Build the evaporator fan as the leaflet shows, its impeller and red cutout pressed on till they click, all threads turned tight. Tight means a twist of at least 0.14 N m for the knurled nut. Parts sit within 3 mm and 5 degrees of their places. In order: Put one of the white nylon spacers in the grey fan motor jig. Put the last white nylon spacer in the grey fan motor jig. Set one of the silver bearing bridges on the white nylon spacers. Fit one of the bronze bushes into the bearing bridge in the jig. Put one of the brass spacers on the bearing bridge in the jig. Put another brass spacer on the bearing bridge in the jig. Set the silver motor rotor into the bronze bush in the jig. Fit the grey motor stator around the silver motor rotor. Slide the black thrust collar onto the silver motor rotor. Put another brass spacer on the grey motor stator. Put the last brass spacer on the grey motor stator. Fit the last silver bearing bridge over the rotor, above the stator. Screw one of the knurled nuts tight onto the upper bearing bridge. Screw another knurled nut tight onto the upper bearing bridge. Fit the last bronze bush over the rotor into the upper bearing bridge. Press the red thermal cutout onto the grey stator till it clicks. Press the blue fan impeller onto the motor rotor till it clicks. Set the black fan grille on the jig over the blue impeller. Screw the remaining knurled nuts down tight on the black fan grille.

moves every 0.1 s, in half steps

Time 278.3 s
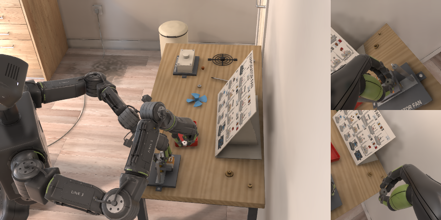C541 R499759510500600500590500545011t514535625i524561625m506561625r490543556l478542551e451746436 L474808534499600500404499527010t518466624i523439625m505441624r490460562l479461555e408763605

L501496501499590499500t498485495i499509497r500500497l500499498
L499498501499586499500e498490509
L497498503499584499500r500499497l500500498
L499498501499562499500
L499498501m500506497r500499498l500499498
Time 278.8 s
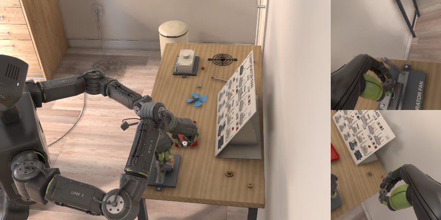C541 R499760510500600500590500545011t514535625i524561625m506561625r490543556l478542551e451747435 L474807534500600500444500583010t517465624i524440625m505441625r490460558l479460553e407762606

L499498501499506499500
hold
Lt499486495i498507498r500499499
Lt499493498i499504499m500503499r500499500
L497498500499502501500t500501500i501500500m500499500r500500501
L497498500499480501500t500502500i500498500m500498500r500501501
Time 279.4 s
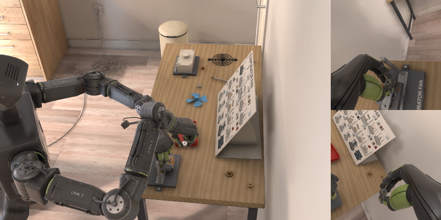C541 R499759510500600500590500545011t514535625i524561625m506561625r490543556l478542551e451747436 L474807534500600499450501586012t517467624i524439625m505440625r490458557l478459551e407763606

L497498500501448501500t500504500i500496500m500496500
L497498500503424500500i500495500m500496500e493514505
L497496500500414500500
L496498499499410499500t498495500i500505500m501503501r500500509l501502508
L497498500500404500500i499505500m501503501
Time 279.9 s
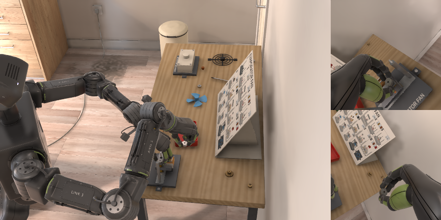C541 R499759510500600500590500545011t514535625i524561625m506561625r490543556l478542551e451746435 L474808534499600500407499537019t516470624i524435625m506436625r491460559l479460553e407764606

L496498499500396500500t499495500i499505500m501504500l500501507
L497498497500388500500t501497499i499501499m500501499
L496498499501400499500t502491497i499504498m500503498r500500498l500500499e532494421
L497498500501480499500t503484494i499507497m499506497l501500497
L497496503500566500500t503483494i499508498m499507497r500500497e484488550
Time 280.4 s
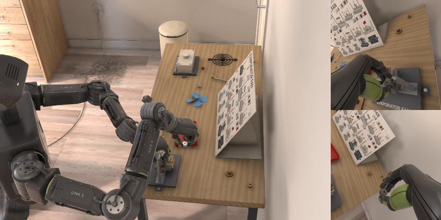C541 R499760509500600500590500545011t514535625i524561625m506561625r490543556l478542551e451746436 L474808533500600500408500461013t514466624i524439625m506439625r490459565l479461559e412765593

L497496506499604501500r499500497l501500497
L500496506500606500500
L501496501500600500500t500485495r500500497l500500498
L500496500499592499500i498508497r500500497l500500498
L500496500499588499500e495492512
